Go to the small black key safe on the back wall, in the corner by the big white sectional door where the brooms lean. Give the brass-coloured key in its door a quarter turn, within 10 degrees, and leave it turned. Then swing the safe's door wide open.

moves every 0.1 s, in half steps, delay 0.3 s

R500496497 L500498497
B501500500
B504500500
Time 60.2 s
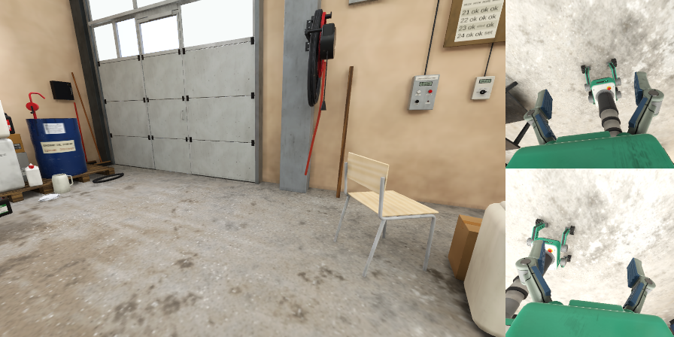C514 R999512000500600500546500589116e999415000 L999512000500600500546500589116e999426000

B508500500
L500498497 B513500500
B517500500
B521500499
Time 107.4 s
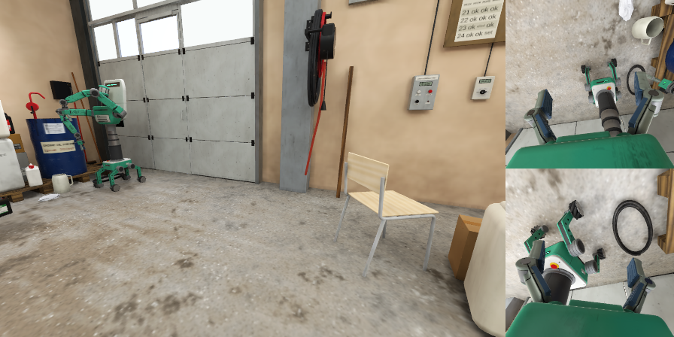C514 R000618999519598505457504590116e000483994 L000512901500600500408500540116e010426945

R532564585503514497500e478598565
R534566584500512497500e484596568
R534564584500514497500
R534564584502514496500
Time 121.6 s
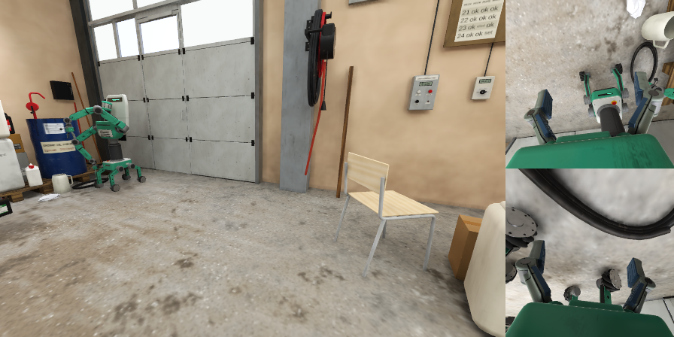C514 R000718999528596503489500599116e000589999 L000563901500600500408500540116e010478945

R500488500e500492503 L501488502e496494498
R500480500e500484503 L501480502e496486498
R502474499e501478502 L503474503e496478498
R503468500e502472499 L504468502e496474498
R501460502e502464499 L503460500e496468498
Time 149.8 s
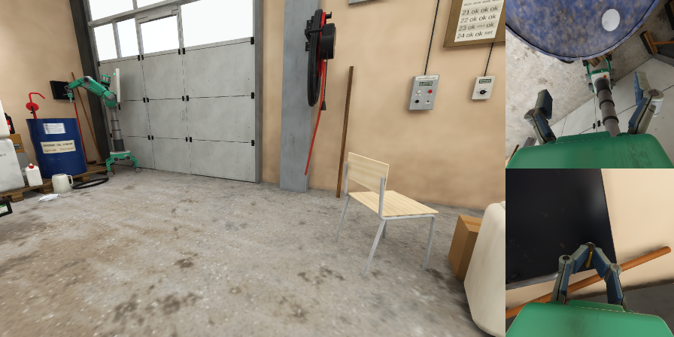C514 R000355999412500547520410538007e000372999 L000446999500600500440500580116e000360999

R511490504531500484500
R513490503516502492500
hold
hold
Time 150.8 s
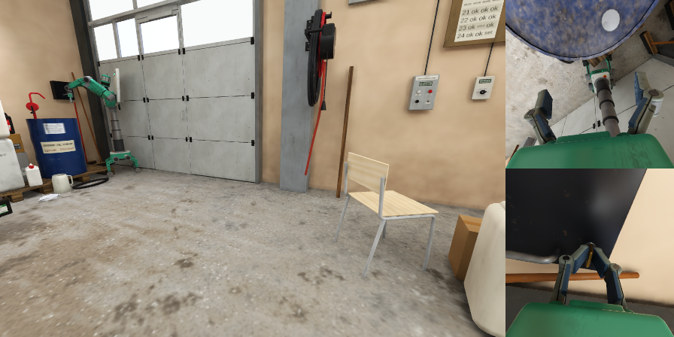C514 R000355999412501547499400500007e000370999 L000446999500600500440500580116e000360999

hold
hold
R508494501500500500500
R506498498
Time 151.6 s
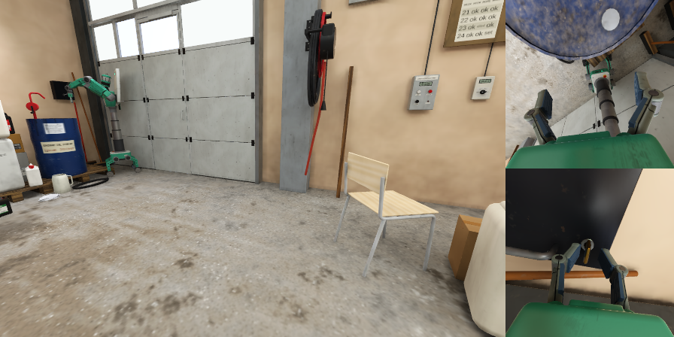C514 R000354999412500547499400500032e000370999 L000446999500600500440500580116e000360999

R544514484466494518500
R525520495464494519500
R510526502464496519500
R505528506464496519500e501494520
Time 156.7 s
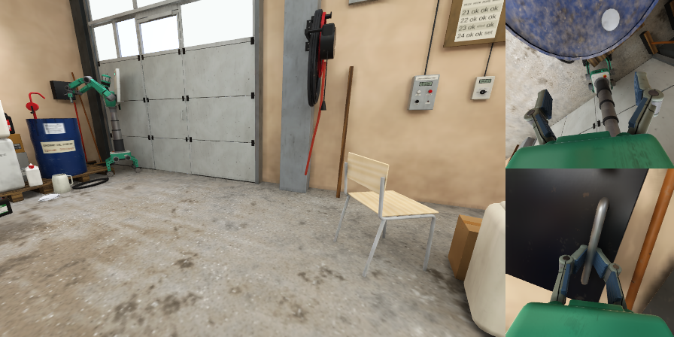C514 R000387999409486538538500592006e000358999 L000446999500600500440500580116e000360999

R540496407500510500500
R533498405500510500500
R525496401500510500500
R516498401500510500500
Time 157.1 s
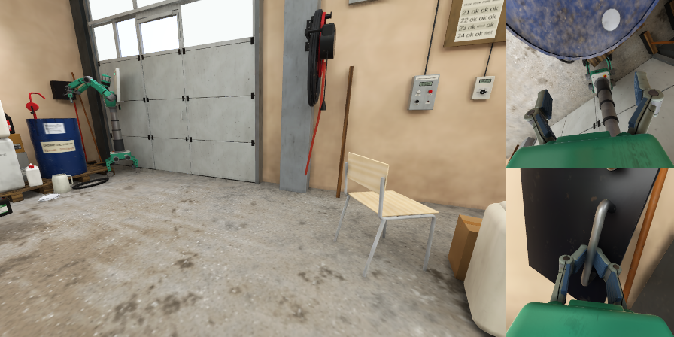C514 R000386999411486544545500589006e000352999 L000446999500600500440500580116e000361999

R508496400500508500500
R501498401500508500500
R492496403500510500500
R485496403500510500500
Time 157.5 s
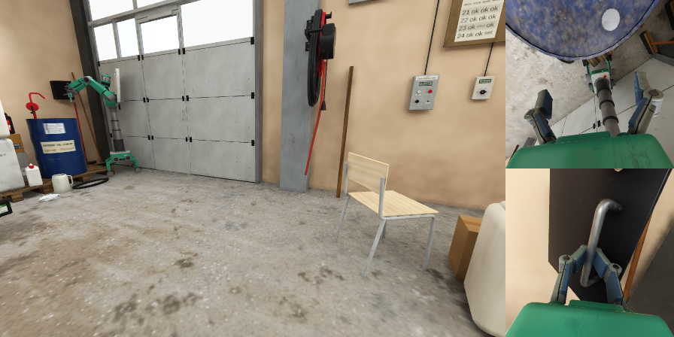C514 R000386999415486550551500586006e000352999 L000446999500600500440500580116e000361999

R476496406500508500500
R469496409500508500500
R460496411501508502500
R455496418501508502500
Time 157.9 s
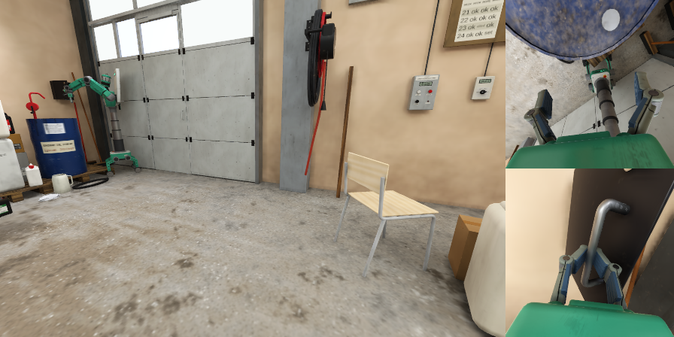C514 R000386999418486556556500583006e000358999 L000446999500600500440500580116e000361999

R456496432500508500500
R463496450
R477494470501502502500
R490494485
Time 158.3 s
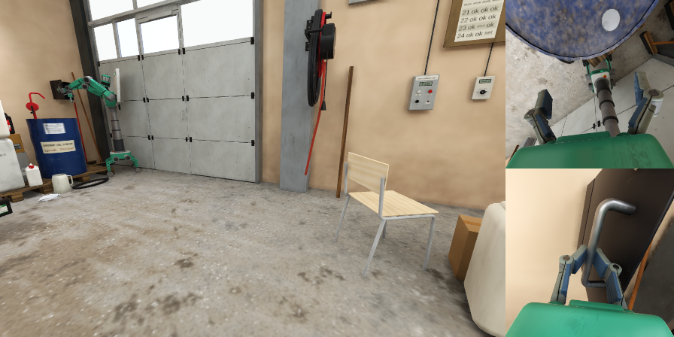C514 R000386999422486561562500579006e000374999 L000446999500600500440500580116e000361999

R501492494
R507494499
hold
hold
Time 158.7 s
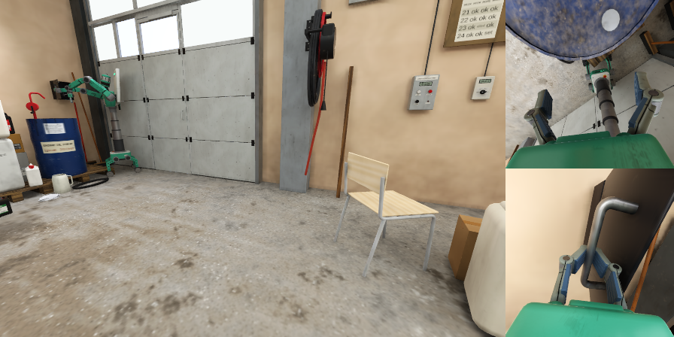C514 R000387999424487563564500577006e000392999 L000446999500600500440500580116e000360999

hold
hold
R510496502
R512496505
hold
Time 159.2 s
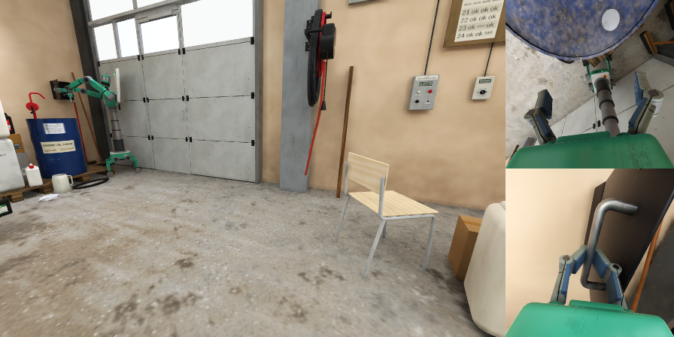C514 R000386999423486563563500577006e000392999 L000446999500600500440500580116e000360999

hold
hold
R508498501
R508498501500502500518
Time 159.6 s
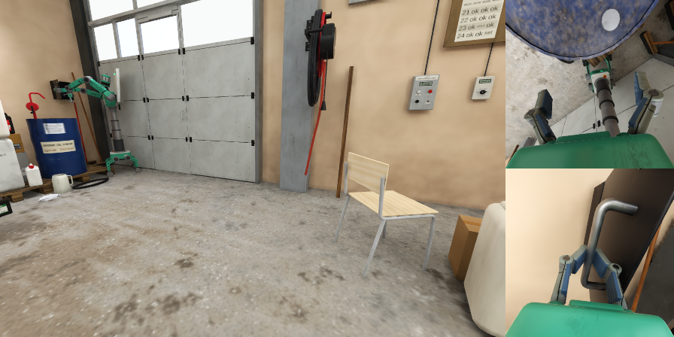C514 R000386999423486563563500577006e000391999 L000446999500600500440500580116e000360999

hold
hold
hold
hold
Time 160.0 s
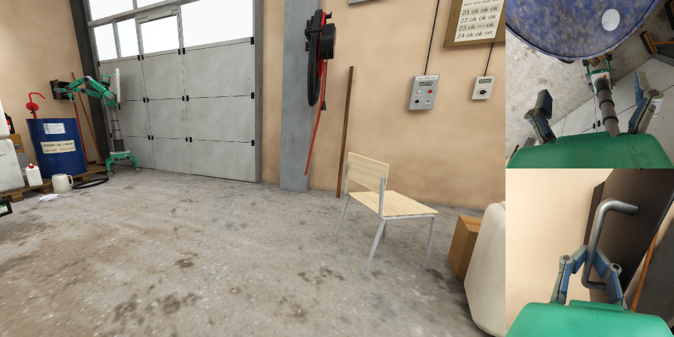C514 R000386999424486563564500577006e000391999 L000446999500600500440500580116e000360999

hold
R512498498
R522498489
R536500478
R548500467
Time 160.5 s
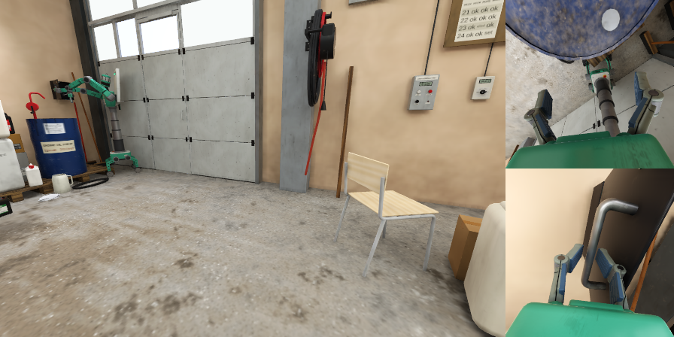C514 R000386999424486563564500577024e000392999 L000446999500600500440500580116e000360999

R559504459
R567506449
R569510458500496500509
R566518489499490498500
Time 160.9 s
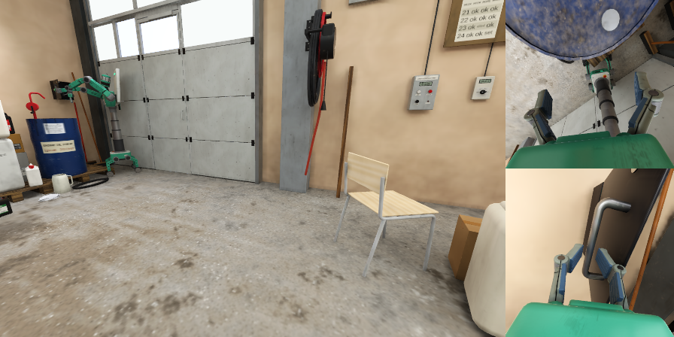C514 R000388999424486563564500577024e000386999 L000446999500600500440500580116e000360999

R562522524497484497517
R564528546495480494500
R571534550495478494515
R575536549495476494500
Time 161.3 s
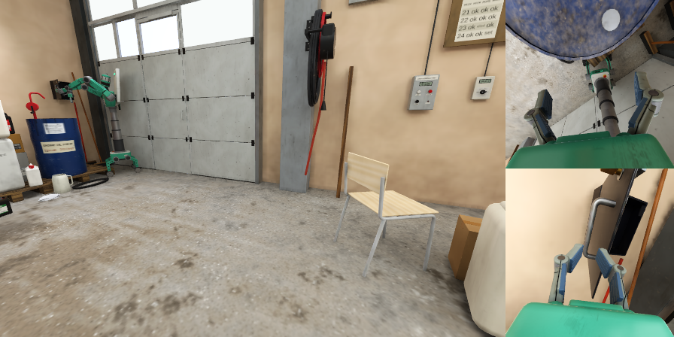C514 R000391999421486560561500579024e000375999 L000446999500600500440500580116e000360999

R574536548495476494500
R555526535496482495500e534466522
hold
R506500501
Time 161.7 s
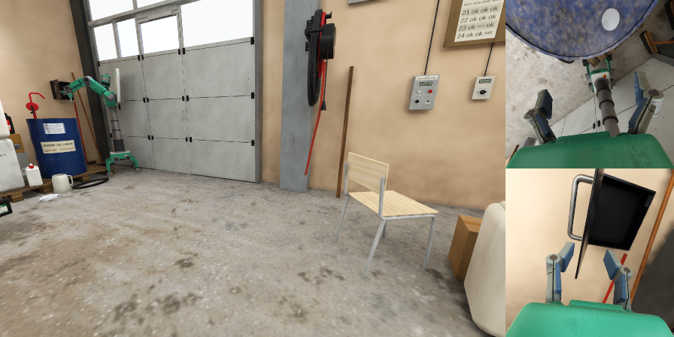C514 R000398999412490547547500588050e000358999 L000446999500600500440500580116e000361999

hold
hold
hold
hold
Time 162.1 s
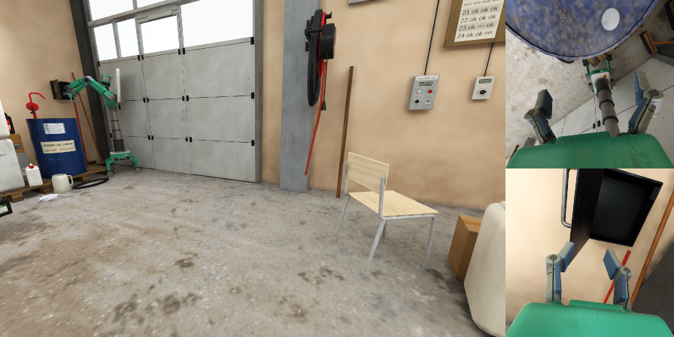C514 R000402999408493539539501592050e000352999 L000446999500600500440500580116e000361999

R502492499
hold
hold
R503496500
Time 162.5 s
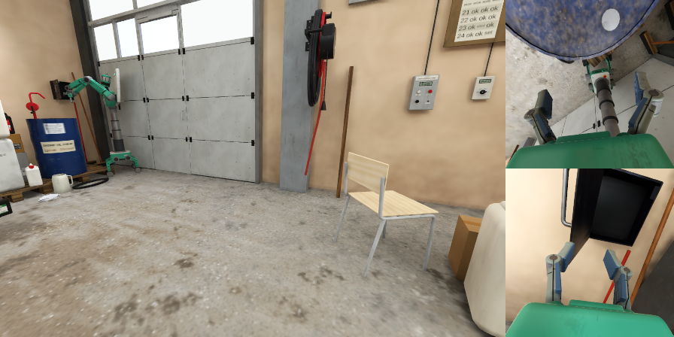C514 R000402999409493540540501592050e000352999 L000446999500600500440500580116e000361999

hold
R507504505499500498504
R518540519496500493500
R528576537493500485508
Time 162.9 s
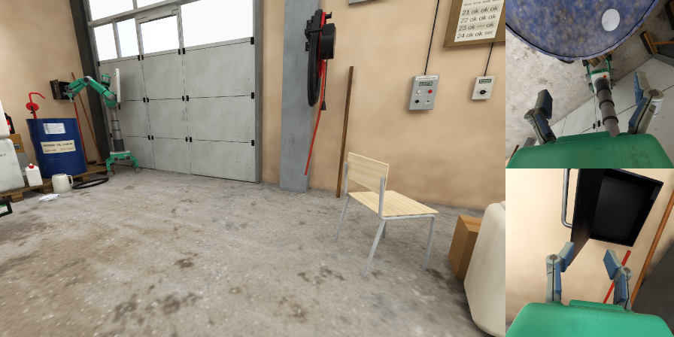C514 R000401999409493540540501592050e000353999 L000446999500600500440500580116e000361999

R533594546493500482500
R533594546492500481506
R534596544492500481500
R534596544492500481504
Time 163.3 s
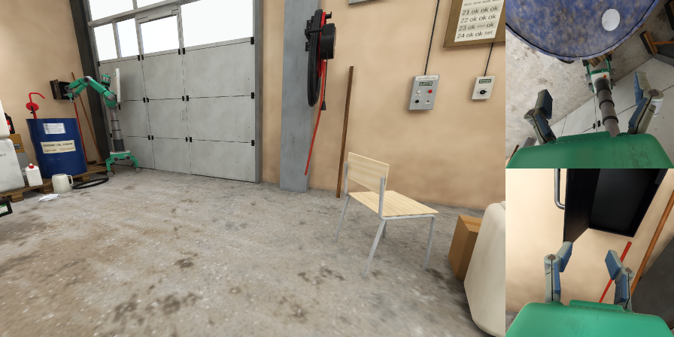C514 R000412999408501540540501592058e000353999 L000446999500600500440500580116e000361999

R533596546492500481500
R533594546492500481504
R534594544492500481500
R534596544492500481504
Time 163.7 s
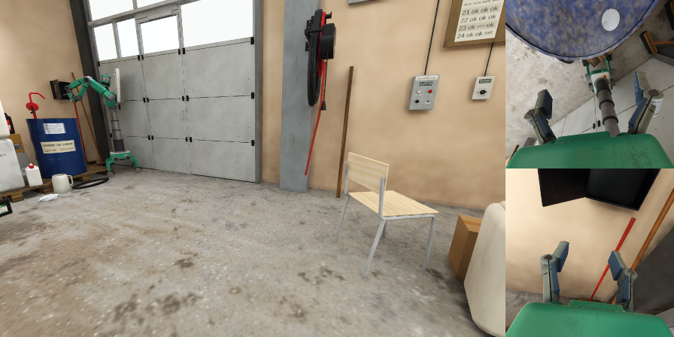C514 R000433999409515539540500592066e000354999 L000446999500600500440500580116e000361999

R533596543490500482500
R533594543490500482504
R534594544492500481500
R534596544492500481504
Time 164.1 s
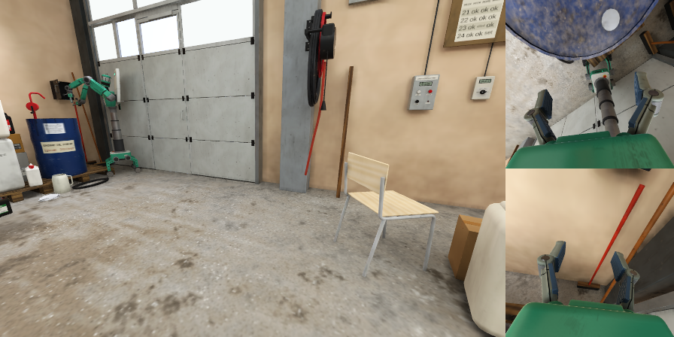C514 R000454999412529538539500592074e000359999 L000446999500600500440500580116e000361999

R536596543492500481500e449552535
R539594540492500481504e450554537
R542594538492500481500e454556536
R544594537491500479504
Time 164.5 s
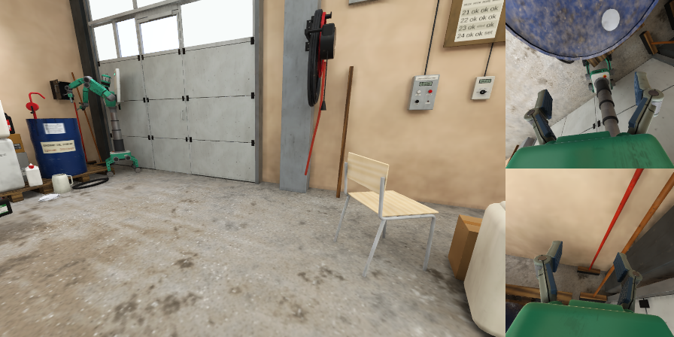C514 R000474999417543536540501592082e000367999 L000446999500600500440500580116e000361999

R547596531491500479500
R550594526491500479504
R555594522491500479500
R556592521489500478504
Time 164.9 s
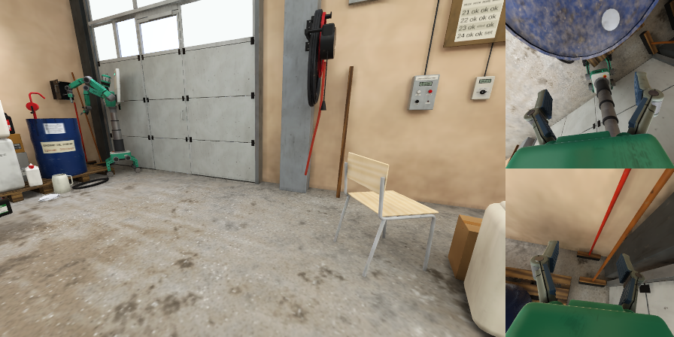C514 R000495999424557533540500592090e000378999 L000446999500600500440500580116e000361999

R558592519489500478500
R561592517489500478504
R562590516489500478500
R563590513491500476503
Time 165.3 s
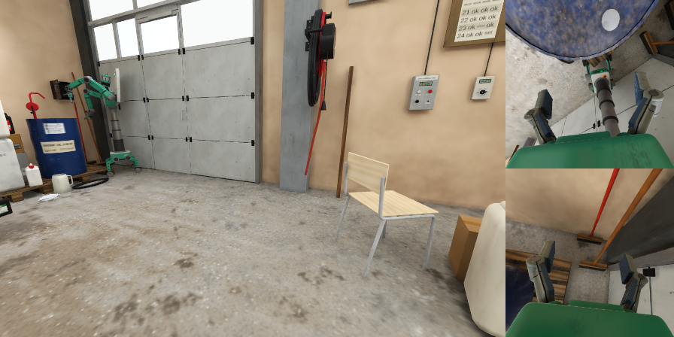C514 R000515999434569529540500592098e000392999 L000446999500600500440500580116e000361999

R563590513489500478500
R564590514489500478504e489576540
R564588514488498476500e495578541
R567588512488498476503
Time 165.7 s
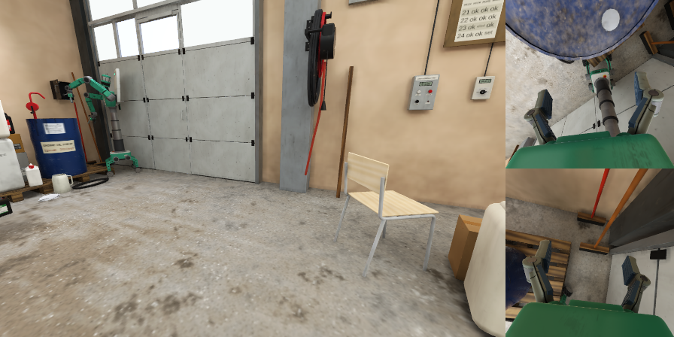C514 R000535999446581524541500591105e000406999 L000446999500600500440500580116e000361999

R569586511488500476500 L504498499
R572584508490500475500
R576580507490500475500
R582576505487500475504
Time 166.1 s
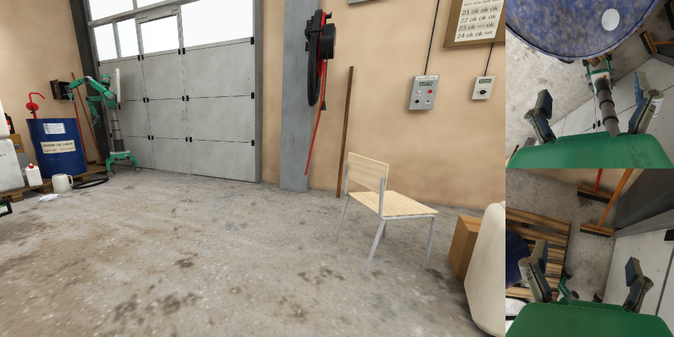C514 R000555999460590517540500592112e000423999 L000446999500600500440500580116e000361999

R588570502485500473500
R592564498487500472500
R596558496487500472500
R599554493487500472500
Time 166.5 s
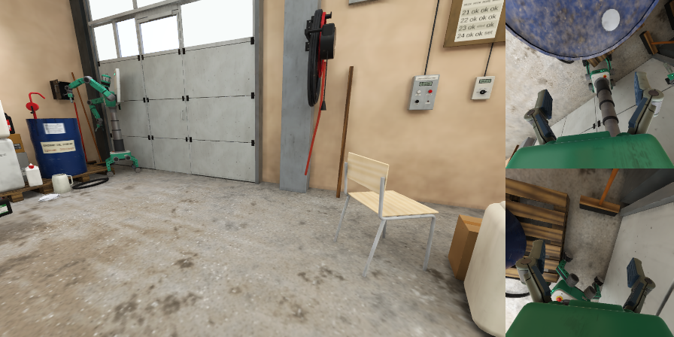C514 R000572999477597510540500591116e000438999 L000446999500600500440500580116e000361999

R601552494487500472500
R602550491487500472500
R600548492487500472500
R602546491487500472500
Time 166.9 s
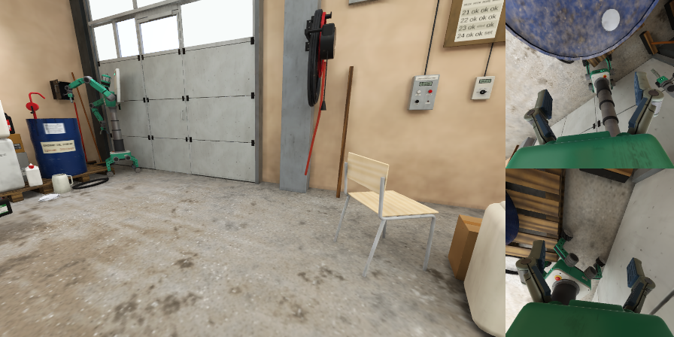C514 R000585999497600502540500591116e000452999 L000446999500600500440500580116e000361999

R603546492485500473500
R593542493487500475500
R557524497492500484500
hold
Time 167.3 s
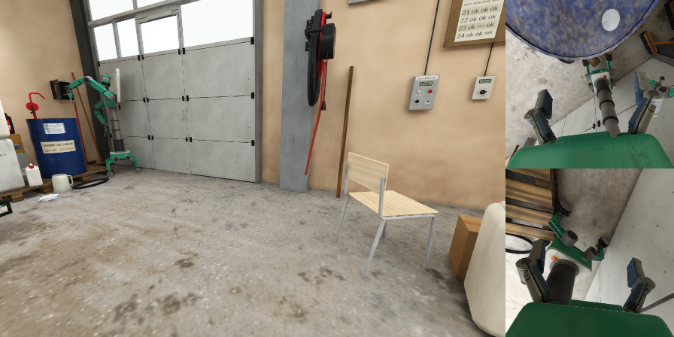C514 R000596999517598493540499592116e000465999 L000446999500600500440500580116e000361999

R502496499
hold
hold
hold
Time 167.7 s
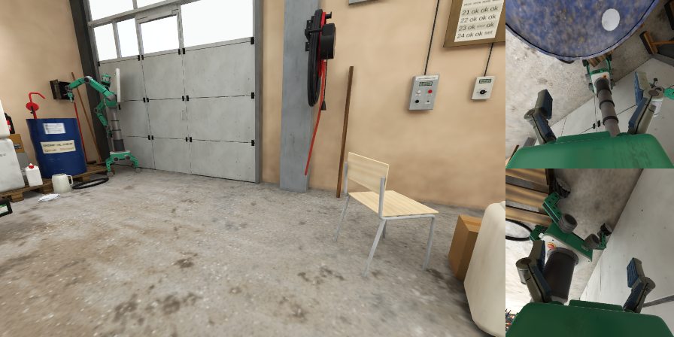C514 R000601999526596488540500592116e000473999 L000446999500600500440500580116e000361999

R502498499
R500500497
hold
hold
hold
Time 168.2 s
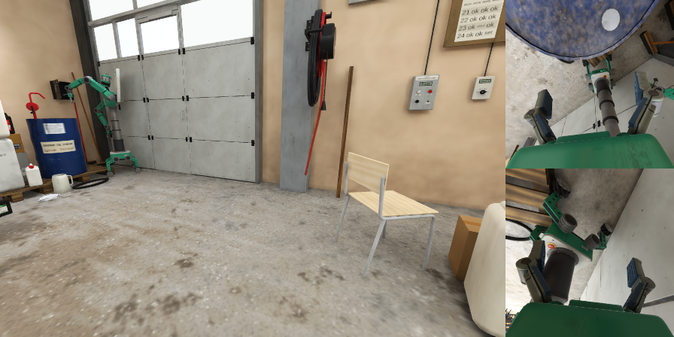C514 R000601999526596488540500592116e000473999 L000446999500600500440500580116e000361999

B498503498
B493514491
B486528482
B480541473
R509490492 B475549468
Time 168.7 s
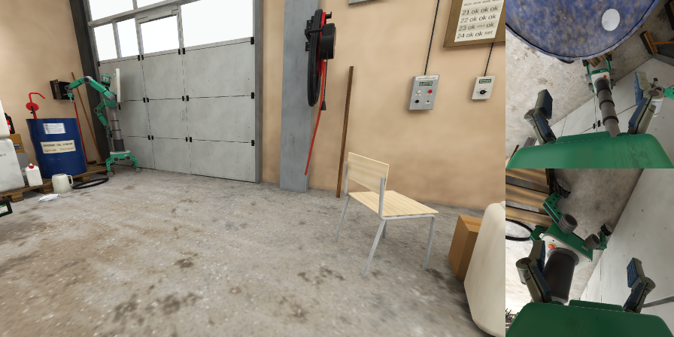C514 R000601999526596488540500591116e000473999 L000446999500600500441500580116e000361999

B474553466
B475550468
B479540473
B485526481
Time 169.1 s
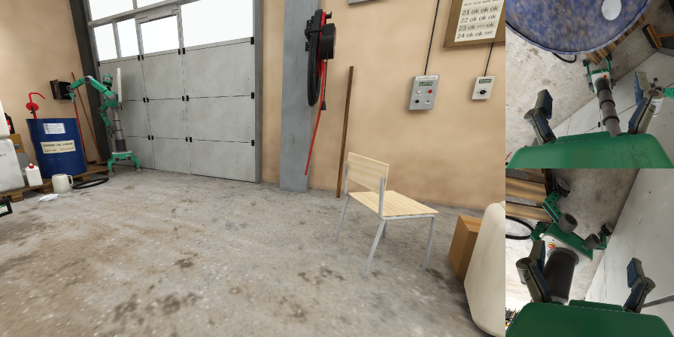C514 R000601999526596486547500588116e000473999 L000446999501600500446501584116e000360999

B493512491
B495506498
B491512500
B483525500
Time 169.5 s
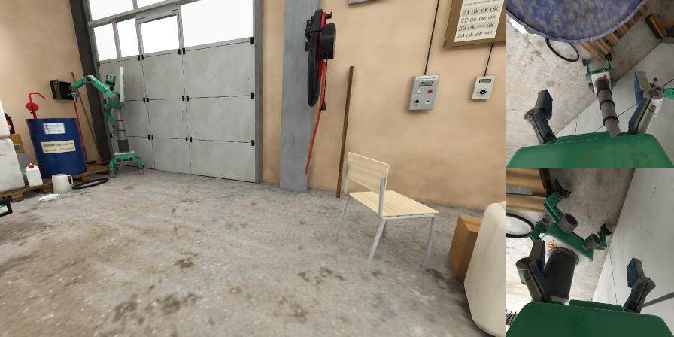C514 R000600999524596485553500585116e000473999 L000446999500600501453499588116e000361999

B475537501
B469546501
B464552501
B462555500
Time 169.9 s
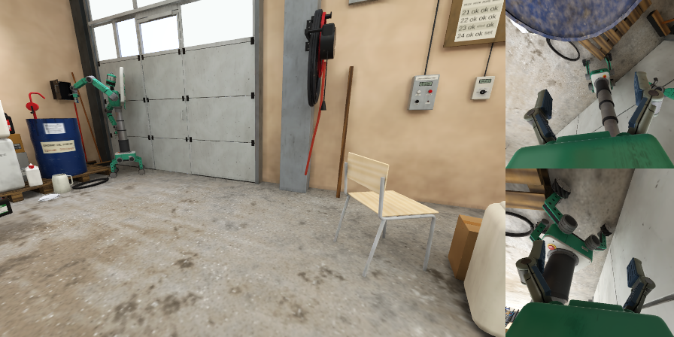C514 R000602999525595484554500584116e000473999 L000447999501600499453501589116e000361999

B461553500
B463550500
B465545500
B470539500
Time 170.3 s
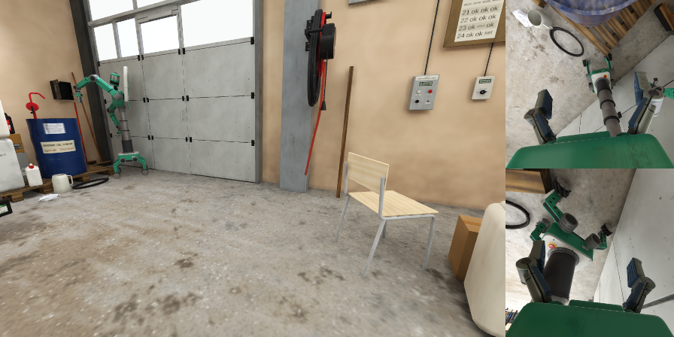C514 R000601999524596485553500585116e000473999 L000446999500600500453500588116e000360999

B477531500
B485521501
B492511501
B497508505
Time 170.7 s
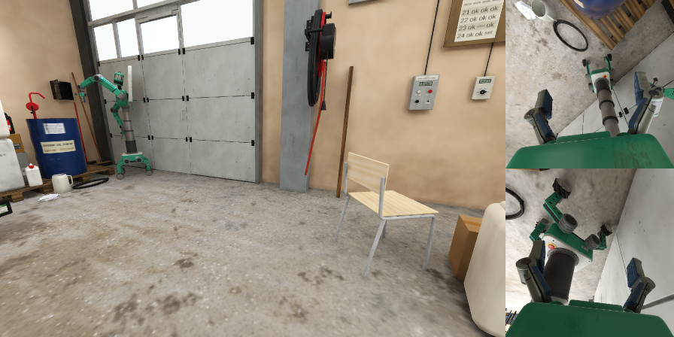C514 R000601999524596485554500584116e000473999 L000446999500600500453500588116e000361999

B498515514
B496527526
R506494495 B493540538
B491552549
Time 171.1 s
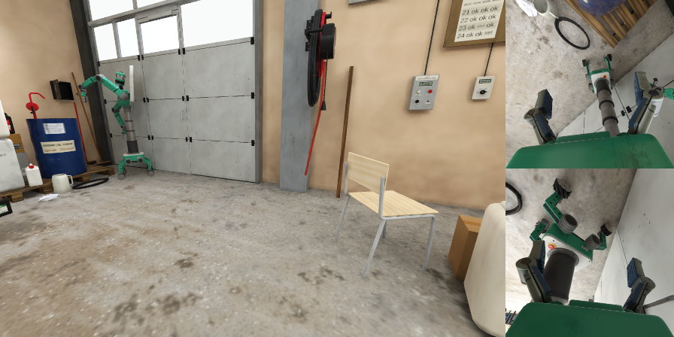C514 R000601999524596485553500585116e000473999 L000446999500600500453500588116e000362999

B489560557
B488564562
B487565565
B486564565
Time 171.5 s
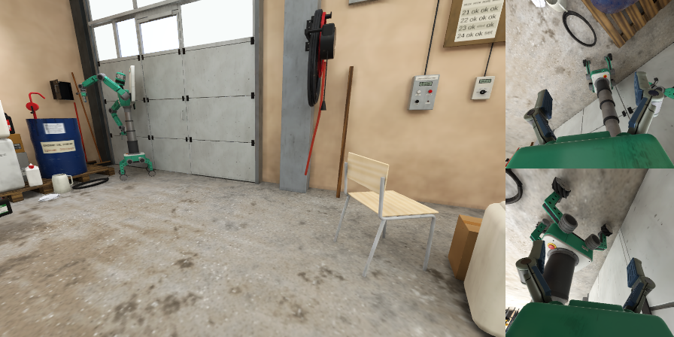C514 R000602999526595486544501590116e000473999 L000446999501600499444501583116e000360999

B486560562
B488555557
B490548549
B492539539
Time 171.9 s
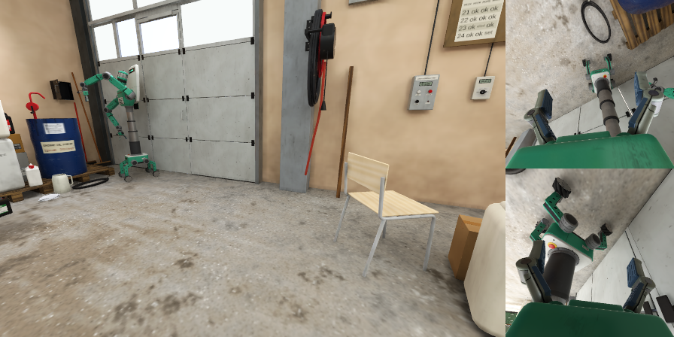C514 R000601999527596493527500596116e000473999 L000447999500600501430499571116e000360999

B495527528
B498515515
B502505506
B510501503
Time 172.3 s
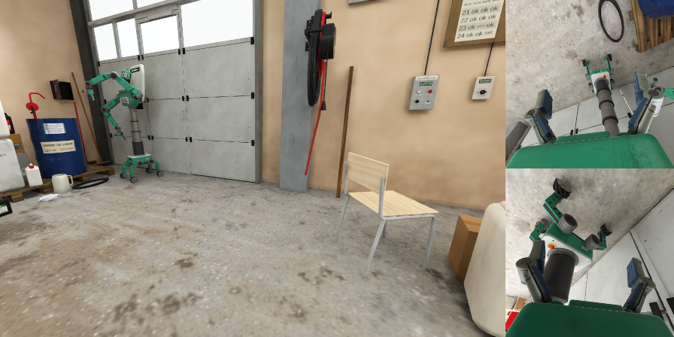C514 R000601999528596497513500599116e000473999 L000447999500600500420499560116e022361999

B521502505
B532506509
B541508512
B549510515
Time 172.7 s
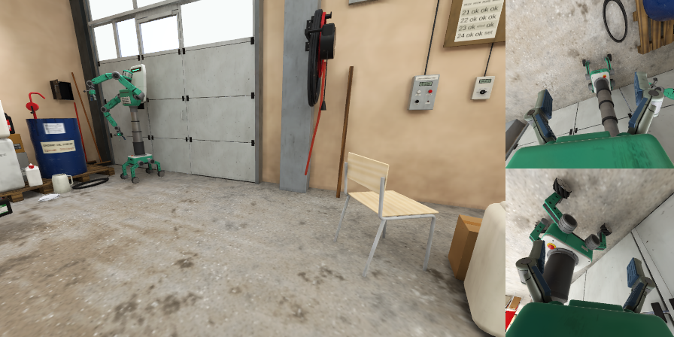C514 R000601999528596497510500600116e000473999 L000446999500600500419500558116e026362999

B557511517
B563512519
B567511521
B570511522
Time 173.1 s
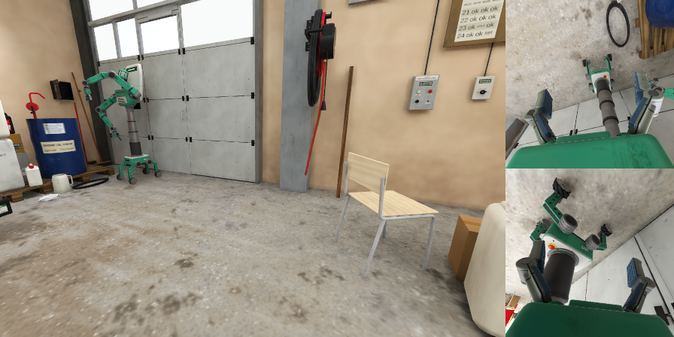C514 R000601999529596498507500600116e000473999 L000446992501600500417501555116e024361999

B571512522
B570512522
B567512521
B562511519
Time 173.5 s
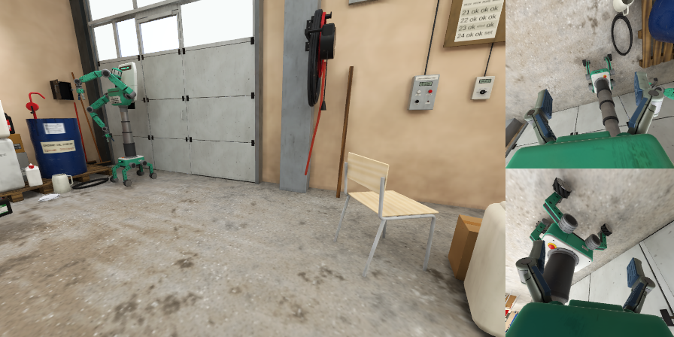C514 R000601999529596500501500600116e000473999 L000446962500600500413500550116e018361998

B557511518
B550509516
B541507513
B531505510
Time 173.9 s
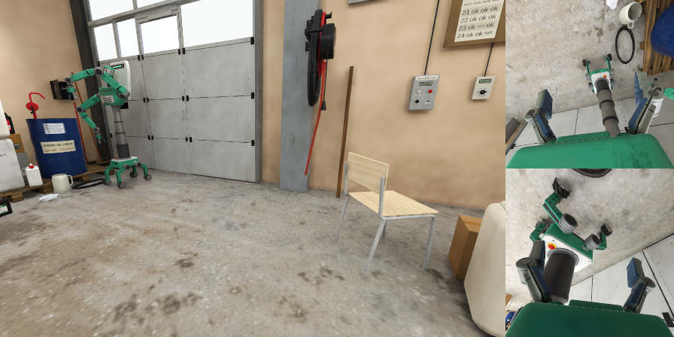C514 R000601999529596502495500600116e000473999 L000447932500600500411500545116e014361972

B522504507
B511502503
hold
hold
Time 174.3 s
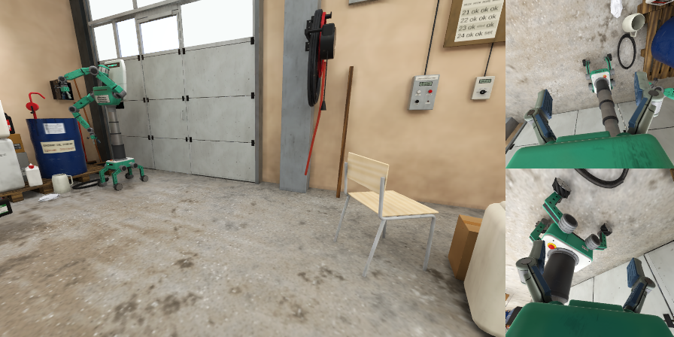C514 R000601999529596503491500600116e000473999 L000447912500600500409500541116e012361956

hold
hold
hold
hold
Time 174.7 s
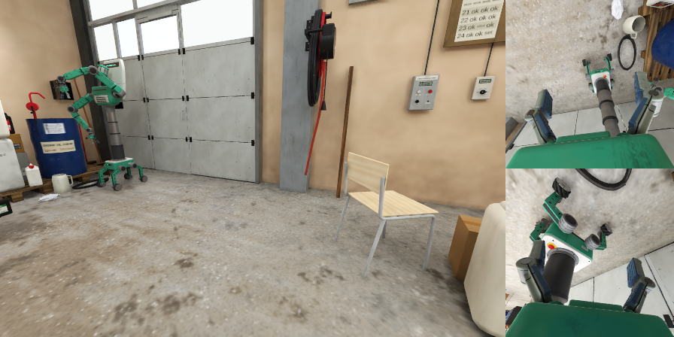C514 R000601999529596503490500600116e000473999 L000446910500600500409500541116e012361953

hold
hold
hold
hold
